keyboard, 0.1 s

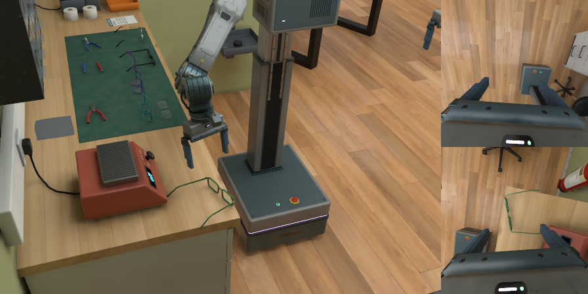R -26 856 1051, 13 98 -17, -83 1 -56, 110. L 786 720 1526, 0 100 0, -95 0 -31, 110. Camera 1004, 1 62 79, 100 -1 0

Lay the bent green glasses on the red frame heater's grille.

R> d6 f9 s2 i1 q1
